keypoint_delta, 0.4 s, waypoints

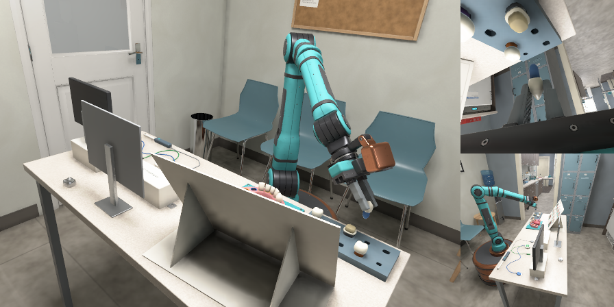R 384 437 685, 36 64 -68, 89 -1 46, 18. Base. Camera 569, 3 42 91, 100 -7 0

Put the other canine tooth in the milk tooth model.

R474500562423500498396501462
